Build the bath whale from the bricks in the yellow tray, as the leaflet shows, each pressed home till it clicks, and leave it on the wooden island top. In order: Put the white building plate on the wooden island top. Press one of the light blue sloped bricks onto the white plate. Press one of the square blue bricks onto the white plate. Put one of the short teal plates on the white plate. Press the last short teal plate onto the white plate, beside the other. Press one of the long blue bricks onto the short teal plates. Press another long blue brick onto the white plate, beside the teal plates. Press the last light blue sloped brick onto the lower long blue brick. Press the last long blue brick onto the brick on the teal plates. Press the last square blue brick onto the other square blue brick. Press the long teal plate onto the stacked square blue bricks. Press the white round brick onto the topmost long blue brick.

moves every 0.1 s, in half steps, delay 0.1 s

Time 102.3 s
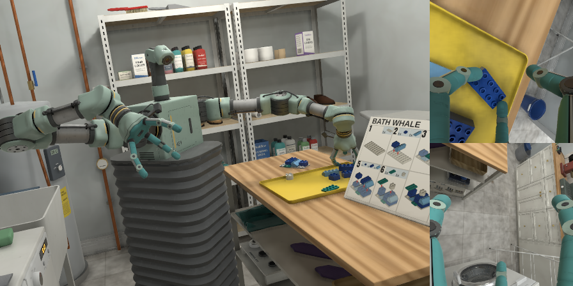C511 R460545492569562464482466408142t500418647i571541647m429541647e350523519 L624608645514586548524450583067t500547647i534481647m465482648e563541662

L483442517495516504500
L466456535491534510500
L449472550488550513500
L431486566485566517500
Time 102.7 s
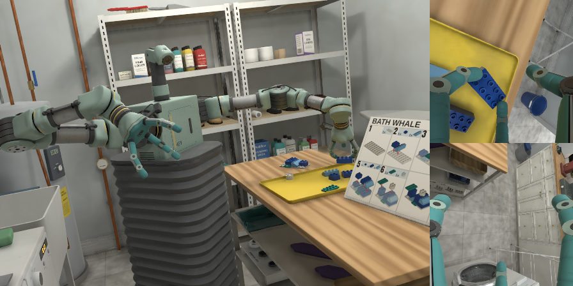C511 R460545492569562464482466408142t500418647i571541647m429541647e350523519 L622600647516587546531452582067t500547647i534481647m465482648e564534669

L419494577481580518500
L411496585480590519500
L406498589481598516500
L404498590483600511500
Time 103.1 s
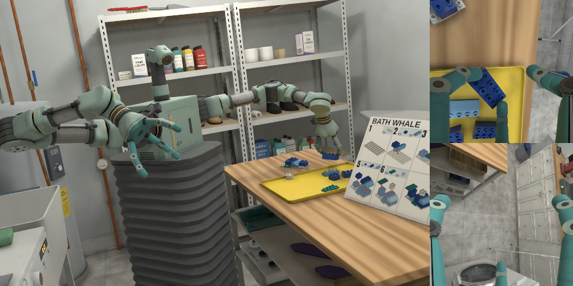C511 R460545493569562464482466408142t500418647i571541647m429541647e350523519 L611598657523593530565463566067t500547647i534481647m465482648e559530697

L402500588485602506500
L402498588487602499500
L402498588488602492500
L404498590490600487500
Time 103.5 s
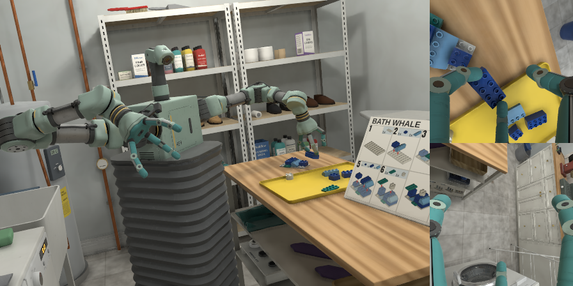C511 R460545493569562464482466408142t500418647i571541647m429541647e351523518 L596598671529595507592470524067t500547647i534481647m465482648e544533727

L404500590493600481500
L406500589493596477500
L409500585493594472500
L420504575494582474500e332552571
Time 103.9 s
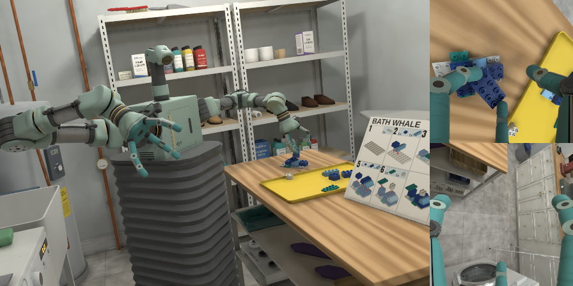C511 R460545493569562464482466408142t500418647i571541647m429541647e351523518 L582598684535592484589462475067t500547647i534481647m465482648e519541749

L439512557496564478500
L460518535497542486500
L479516517
hold
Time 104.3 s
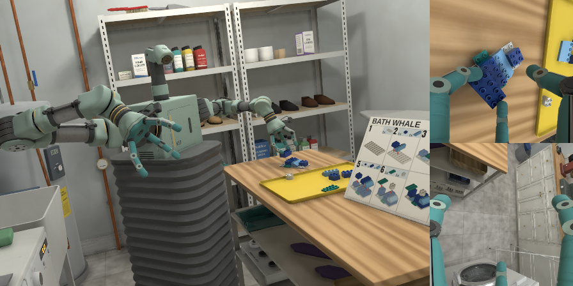C511 R460545493569562463482466408142t500418647i571541647m429541647e351522518 L571599694537587467567450445067t500547647i534481647m465482648e496548759

hold
hold
hold
L498510501
L500520500
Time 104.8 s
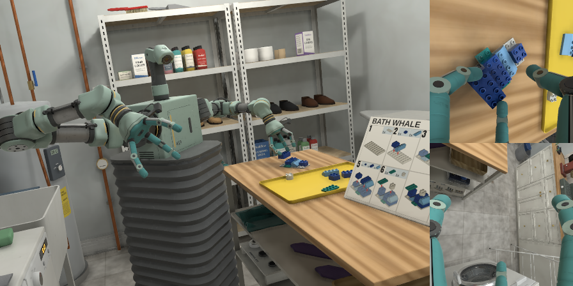C511 R460545493569562463482466408142t500418647i571541647m429541647e351522518 L570601695536586465565450443067t500547647i534481647m465482648e494549759

L499530498
L499532498
L499530498
L499526498
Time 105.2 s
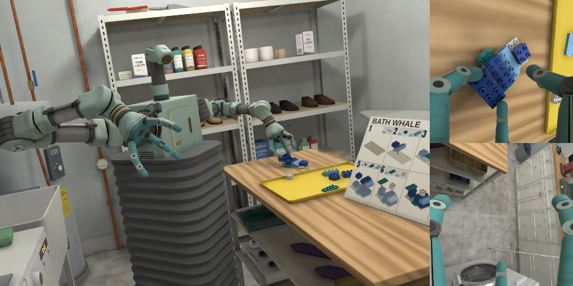C511 R460545493569562463482466408142t500418647i571541647m429541647e351522518 L570604694536587466565450443067t500547647i534481647m465482648e494549759

L501520497
L501516497
hold
hold
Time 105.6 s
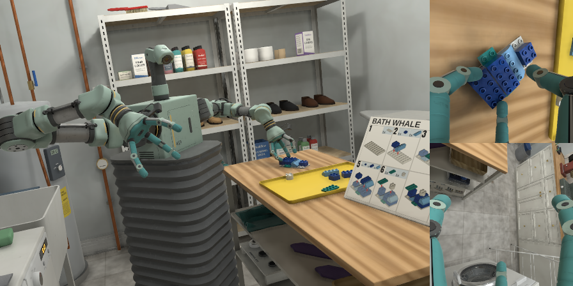C511 R460545493569562463482466408142t500418647i571541647m429541647e351522518 L570608694536587466565450443067t500547647i534481647m465482648e495549759

hold
L498500501i499500500m502499499
L498498501m501500500
Lt500501500i501499500m499499500
L498496501t500499500
L498490501505500507500t500497500
L498482501512498515500i504498500m496497500
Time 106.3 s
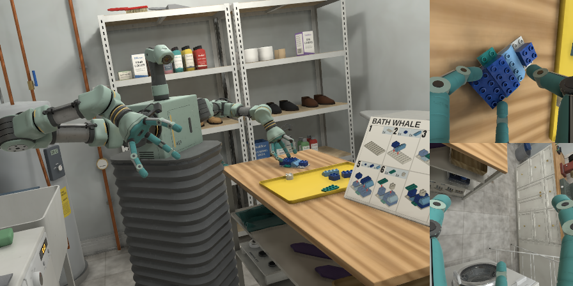C511 R460545493569562463482466408142t500418647i571541647m429541647e351522518 L570609694536587466565450443068t500547647i534481646m465482647e495549759

L497486499526498526500i503498500
L497496499536498535500i503498500m498497499
L497504499536498535500
L497506499531498531500
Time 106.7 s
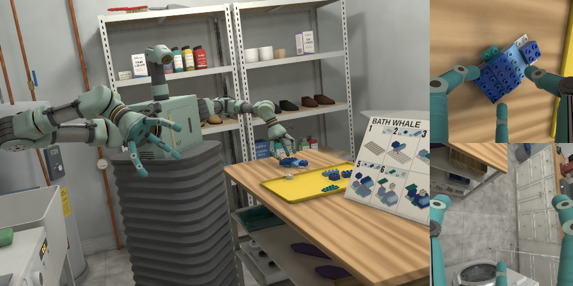C511 R460545493569562463482466408142t500418647i571541647m429541647e351522518 L570607695527593475570464439071t500544647i537479646m462479647e503545757

Li500499500
L496500501511500511500
hold
hold
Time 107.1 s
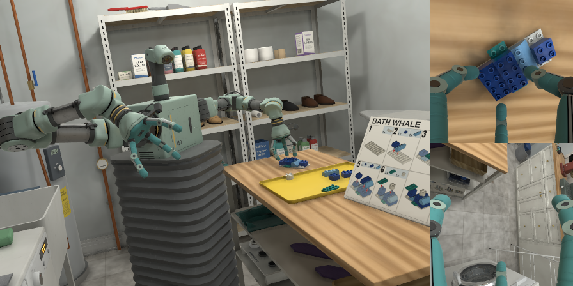C511 R460545493569563464482466408142t500418647i571541647m429541647e351522518 L569608695514598488574482436071t500544647i537478646m462478646e513542752

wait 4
L497500499
hold
hold
hold
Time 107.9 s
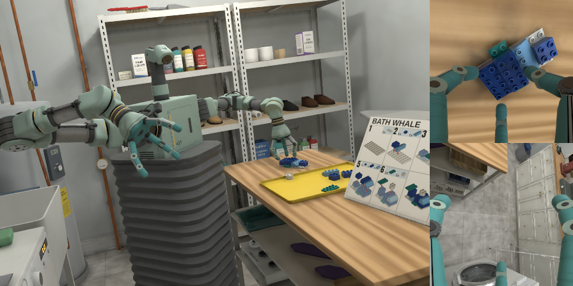C511 R460545493569562463482466408142t500418647i571541647m429541647e351522518 L569608695513599489574483435071t500544647i537478646m462478646e514542752

Lt500506500i491506500m509505500
Li494504503m507504503
Li494504502m507504502
Li492504501m508504501
Lt500501500i490506500m510506500
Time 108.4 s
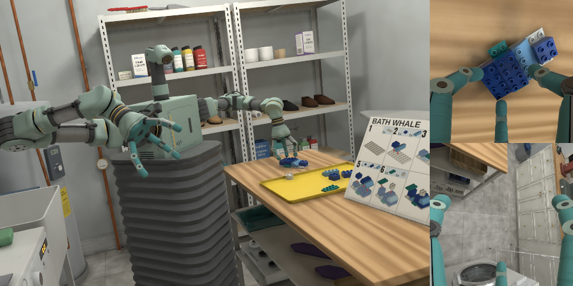C511 R460545493569562463482466408142t500418647i571541647m429541647e351522518 L569608695513599489574483435066t500549647i532482648m468482649e514542752

Li490506499m510506499
Li489506499m510506499
Li489506498m511506498
Li493504498m507504498
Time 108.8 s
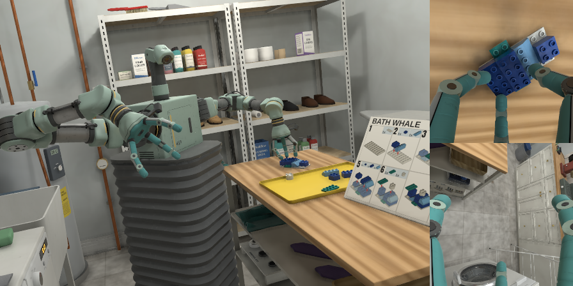C511 R460545493569562463482466408142t500418647i571541647m429541647e351522518 L569608695513599489574483435050t500550647i521488648m479488648e514542752

Li497502499m504502499
hold
hold
L499506498
L500514496499498498500
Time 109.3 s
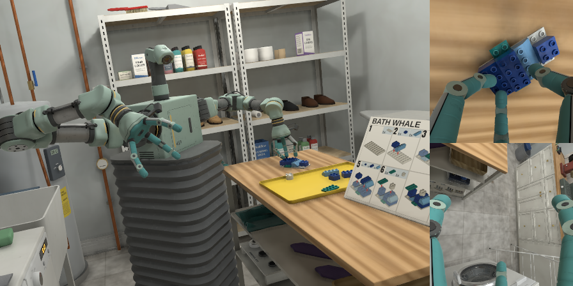C511 R460545493569562463482466408142t500418647i571541647m429541647e351522518 L569608695513599489574483435040t500550647i515492647m485491647e514542752

L500524494
L500530496m499500500
L499532498
L500538500i501498501m498499501
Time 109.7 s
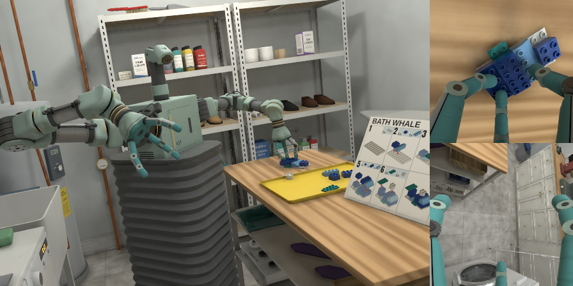C511 R460545493569562463482466408142t500418647i571541647m429541647e351522518 L569610694514598489575482436038t500550647i514493646m487492645e515542752

L500540500i503496503m496497503
L500538500i503494504
Li501493504m497495504
L500534500i500491504m498494504
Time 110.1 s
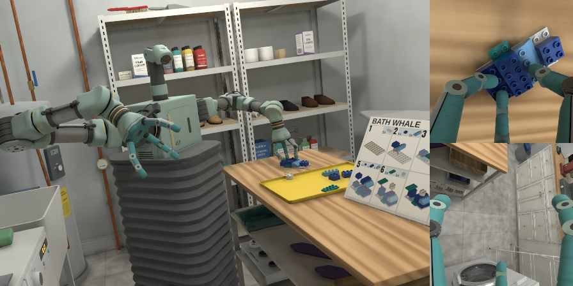C511 R459545493569562464482466408142t500418647i571541647m429541647e351522518 L569612694515598489575482436037t500550647i514494644m487494644e515541751

L500520500i498490503m498493504
L500504500
L498486501
L497472503i502499503m497499503
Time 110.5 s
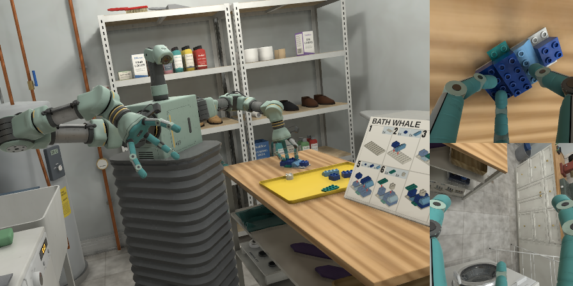C511 R460545493569562463482466408142t500418647i571541647m429541647e351522518 L570611694514598489575482436038t500550647i513491645m487492645e515541751

L495470504i504501503m496500503
Li504504501m497502501
Li501502499m500501499
Li499501499m502501499
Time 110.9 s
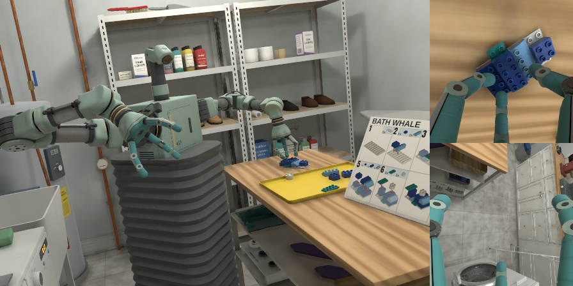C511 R460545493569562463482466408142t500418647i571541647m429541647e351522518 L569607694514598489575482436043t500550647i517491648m483491648e514541752

Lm502500499
hold
L499490498t500492500i520487500m479488500
L502474495500502500500t500496500i524485500m476486500
L510464477497508499500i521487499m479488499
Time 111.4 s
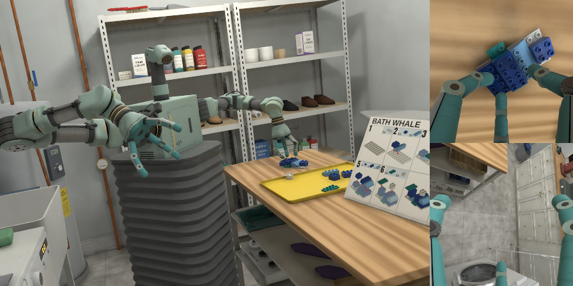C511 R460545493569562463482466408142t500418647i571541647m429541647e351522518 L569607694513598489575482436052t500547647i524487648m476486648e514541752

L526464451494516496500
L541474424491524493500
L552486404489530489500m498499500
L556494392489532489500
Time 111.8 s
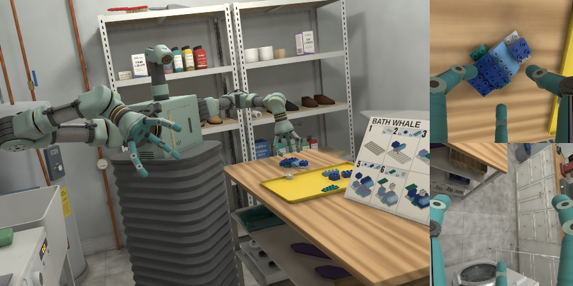C511 R460545493569562463482466408142t500418647i571541647m429541647e351522518 L574602686514598484569479430075t500546647i539477647m461478647e519540749

L559500388487534488500
Re500502500 L559502388486534491500e578484437
L561502388485536489500
L562500390486536491500
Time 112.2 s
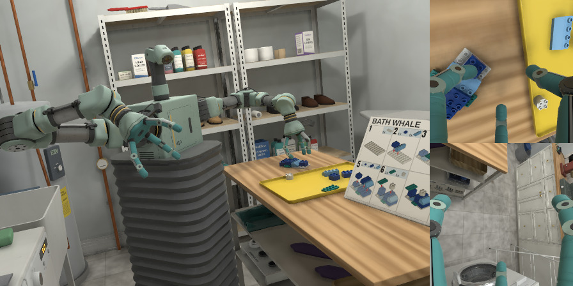C511 R460545493569562464482466408142t500418647i571541647m429541647e351522518 L584602668516596475553470421076t500546647i540477647m461477647e531538741

L562500390484536491500
L562502390484534491500
L561502388482534492500
L559502393483534494500
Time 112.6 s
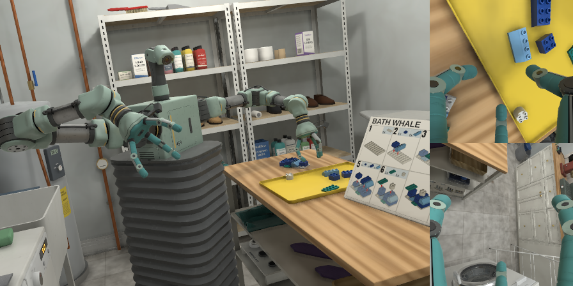C511 R460545493569562463482466408142t500418647i571541647m429541647e351522518 L594602650514592464536462415076t500546647i540477647m461477647e543537729

L555500399485532495500
L548502414487528494500
L537500431490522496500
L525500456492514497500
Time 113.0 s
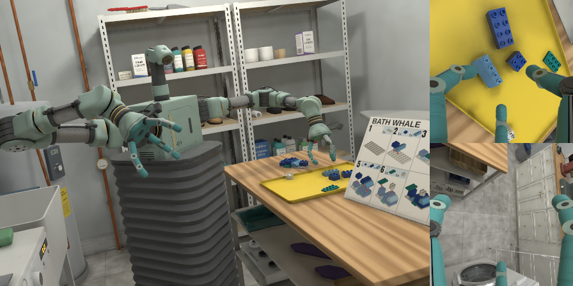C511 R460545493569562463482466408142t500418647i571541647m429541647e351522518 L602602634509589455519454413076t500546647i540477647m461477647e552538716

L512500476
L503500492
hold
hold
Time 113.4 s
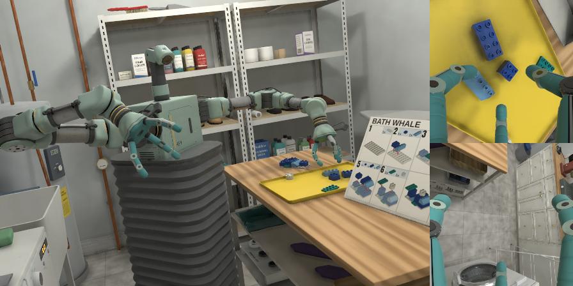C511 R460545493569562464482466408142t500418647i571541647m429541647e350522518 L605602630508588453515452414076t500546647i540477647m461477647e555539710

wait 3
L499516503
L500530504
L500542504
L501542502
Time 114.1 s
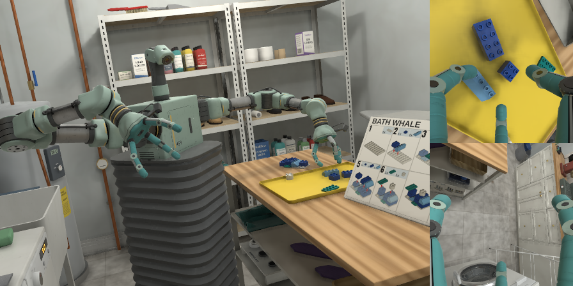C511 R460545493569562464482466408142t500418647i571541647m429541647e351522518 L605605630508588453515452414076t500546647i540477647m461477647e555541710

L498530501
L498516501
hold
hold
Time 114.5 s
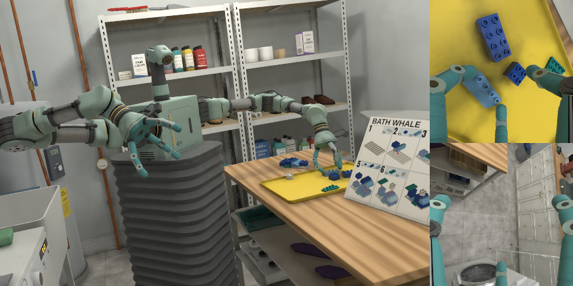C511 R460545493569562464482466408142t500418647i571541647m429541647e351522518 L605610630508588453515452414076t500546647i540477647m461477647e555543710

hold
Li493504500m507504500
hold
hold
hold
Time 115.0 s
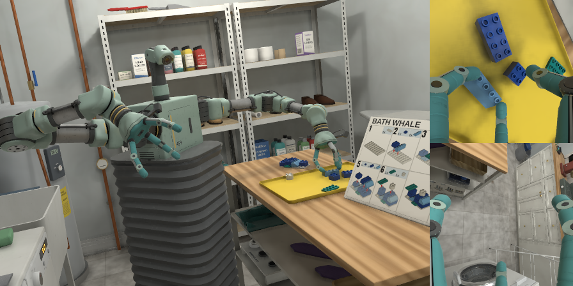C511 R460545493569562464482466408142t500418647i571541647m429541647e351522518 L605610630508588453515452414068t500546647i535480647m466480647e555543710

Li497502500m503501500
Li495502500m504502500
Li493503500m506502499
Li492502499m507502498
Li491502498m509502497
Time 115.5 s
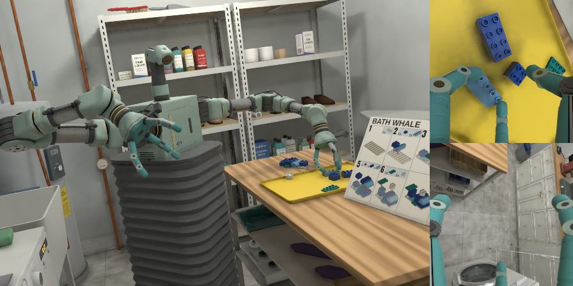C511 R460545493569562464482466408142t500418647i571541647m429541647e351522518 L605610630508588453515452414067t500546647i534482647m466481647e555543710

Li490500497m510501497
hold
hold
hold
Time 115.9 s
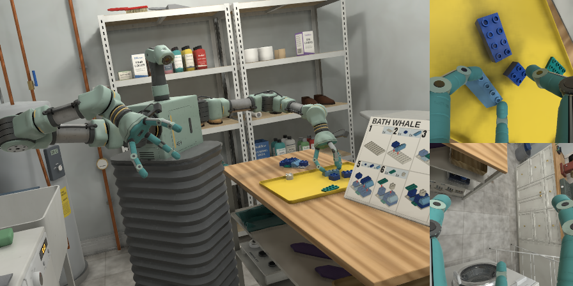C511 R460545493569562464482466408142t500418647i571541647m429541647e351522518 L605610630508588453515452414067t500546647i534481647m466482646e555543710

L498486501
L498470501
L496452506e498474507
L491444514500496500500e490468519
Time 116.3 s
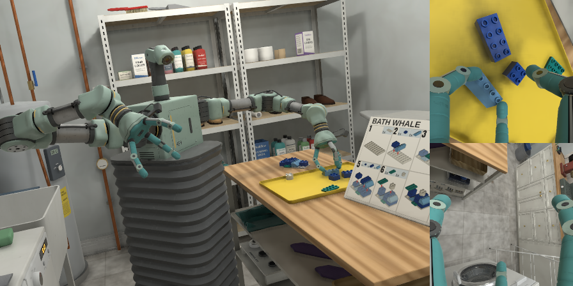C511 R460545493569562464482466408142t500418647i571541647m429541647e351522518 L605608630508588453515452414067t500546647i534481647m466482646e555542710

L475448544500486500500
L457458577500476500500
L441472607500466500500
L430484622499462498500
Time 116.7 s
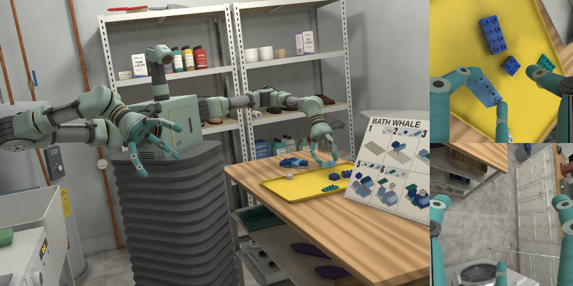C511 R460545492569563464482466408142t500418647i571541647m429541647e350522519 L602600635511588453520452415067t500546647i534481647m466482646e552538716

L426492628500458500500
L426496628500458500500
L425498626500458500500
L427498626500458500500
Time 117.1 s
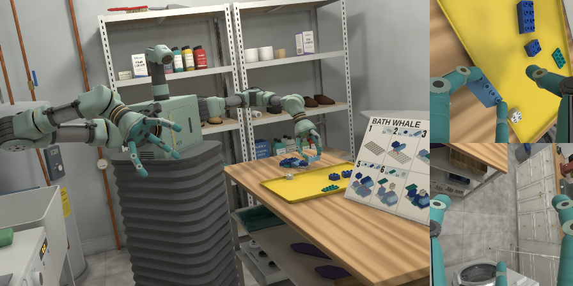C511 R460545493569562463482466408142t500418647i571541647m429541647e350522519 L592598655521587456538451421067t500546647i534481647m466482646e537538735

L425498626500458500500
L428498627500458500500e366520579
L428500623500460500500
L433500615500462500500
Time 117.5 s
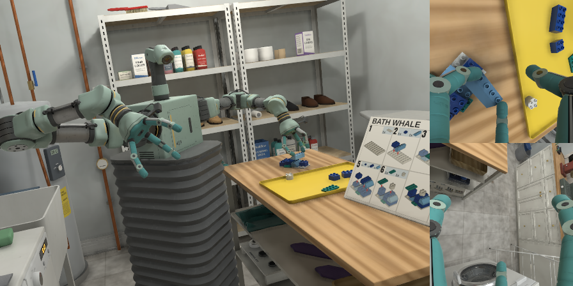C511 R460545493569562463482466408142t500418647i571541647m429541647e351522518 L581598675531587462555451432067t500546647i534481647m466482646e517540750

L447508588501470502500
L464516562501480502500
L480516531501490502500
hold
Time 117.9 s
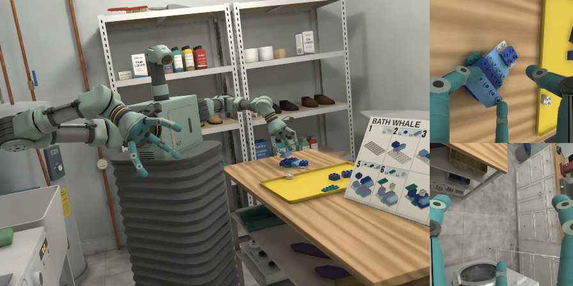C511 R460545493569562463482466408142t500418647i571541647m429541647e351522518 L572599691537587468566451443067t500546647i534481647m466482646e500543758

L497504503
hold
hold
hold
L499508498
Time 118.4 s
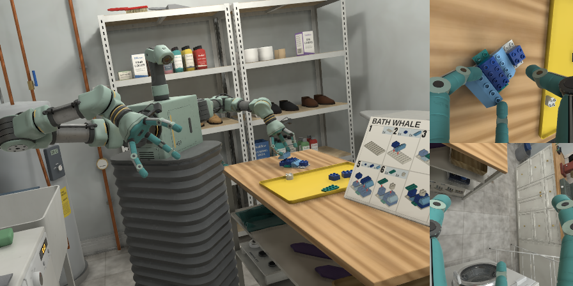C511 R460545493569562463482466408142t500418647i571541647m429541647e351522518 L571601693537587469568452444067t500546647i534481647m466482646e498543758

L499516498502500499500
L501518497
L501514497
L501510497
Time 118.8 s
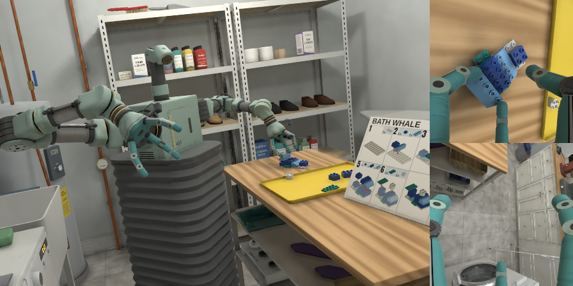C511 R460545493569562463482466408142t500418647i571541647m429541647e351522518 L571603692538588470567452444067t500546647i534481647m466482646e499543758

L501508497
hold
hold
hold
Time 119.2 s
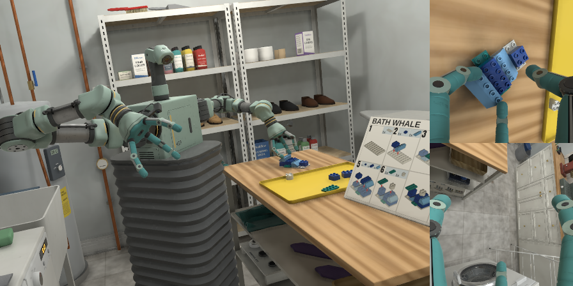C511 R460545493569562463482466408142t500418647i571541647m429541647e351522518 L572604692538588470567452444067t500546647i534481647m466482646e499543758

L498502501
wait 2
Li510494500m490494500
Li512493500m488493500
Li513492500m487492500
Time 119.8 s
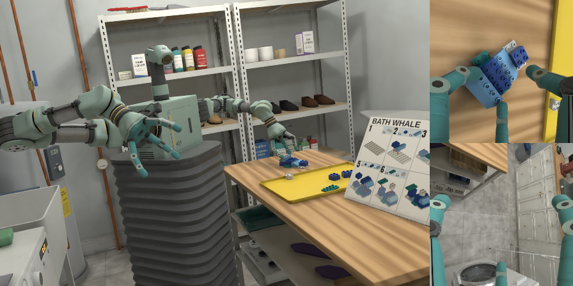C511 R460545493569562463482466408142t500418647i571541647m429541647e351522518 L571604692538588470567452444071t500546647i537479647m463480646e500543758

Li506497500m495497500
Li499501500m502500500
Li496502500m505502500
Li495502500
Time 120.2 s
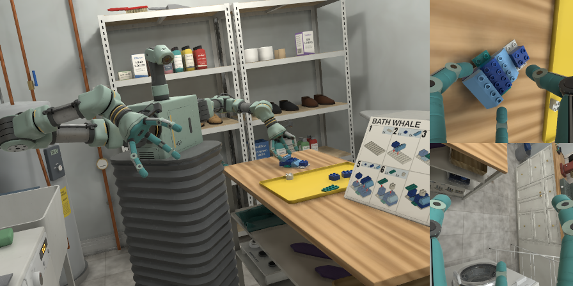C511 R460545493569562463482466408142t500418647i571541647m429541647e351522518 L572604692538588470567452444083t500546647i545475647m456475646e500543758

hold
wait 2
L498494501t500496500i496502500m504502500
L498490501501502502500t500488500i490506500m511506500
L497484499501500504500t500488500i490506500
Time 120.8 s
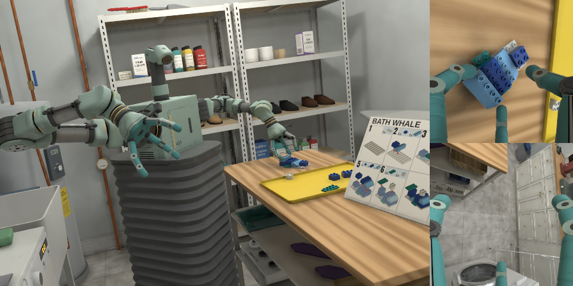C511 R460545493569562463482466408142t500418647i571541647m429541647e351522518 L572604692538588470567452444076t500545647i540477647m460477646e500543758

L497482499504500505500t500487500i489506500m510506500
L497486499507500508500t500487500i489506500m499499500
L496492501509500512500t500487500i489506500
L497498503511500513500i489507500
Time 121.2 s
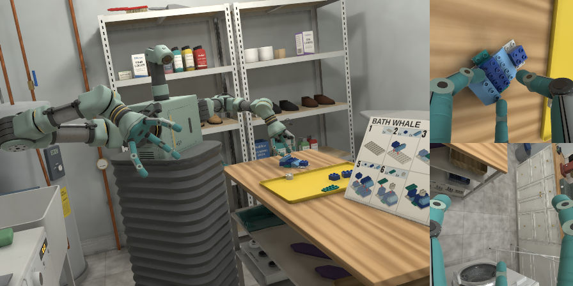C511 R460545493569562463482466408142t500418647i571541647m429541647e351522518 L571602692536589471568454443048t500529647i528484647m470483646e501542758

L497500503512500515500t500494499i495503499
L495502504513500516500i495503499
L495502504514500518500t500494497i493504496m509505498
L494502502514500520500t500499500i498501500m503502500
